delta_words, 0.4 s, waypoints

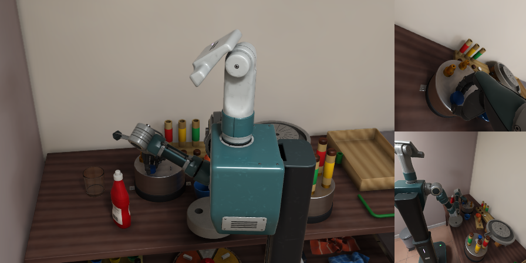R -159 1058 1523, 0 100 0, 31 1 95, 31, tips 16 22 125, 24 69 125, 6 68 126, -10 41 57, -22 42 52. Base. Camera 2010, 0 51 86, 100 -1 0

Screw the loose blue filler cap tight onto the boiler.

R away 1 ccw 42 open 12t499496500i500506500m500507500r500499504l501499503 B500500500
